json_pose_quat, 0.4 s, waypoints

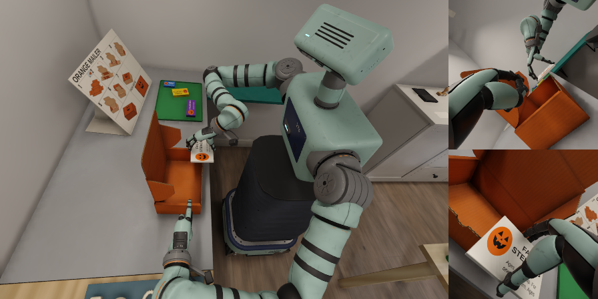R 419 -34 873, 1 -2 -100, 100 0 1, 81, tips 12 -10 103, 18 83 105, 3 84 105. L 468 239 882, 0 -65 -76, 0 76 -65, 0, tips 27 -66 79, 24 -92 102, 5 -33 53. Base. Camera 454 449 1486, -16 -61 -78, -99 7 14
{"right": {"position": [0.419, -0.034, 0.873], "rotation": [0.010, 0.707, 0.707, -0.002], "gripper": 0.081, "thumb": [0.012, -0.010, 0.103], "index": [0.018, 0.083, 0.105], "middle": [0.003, 0.084, 0.105]}, "left": {"position": [0.468, 0.239, 0.882], "rotation": [0.001, 0.001, -0.938, 0.346], "gripper": 0.000, "thumb": [0.027, -0.066, 0.079], "index": [0.024, -0.092, 0.102], "middle": [0.005, -0.033, 0.053]}, "base": [0.000, 0.000, 0.000]}

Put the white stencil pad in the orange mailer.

{"right": {"position": [0.467, 0.040, 0.869], "rotation": [0.011, 0.708, 0.706, 0.010], "gripper": 0.066, "thumb": [0.013, 0.008, 0.107], "index": [0.017, 0.069, 0.107], "middle": [0.003, 0.078, 0.106]}, "left": {"position": [0.468, 0.239, 0.881], "thumb": [0.028, -0.065, 0.080], "index": [0.024, -0.093, 0.102]}}
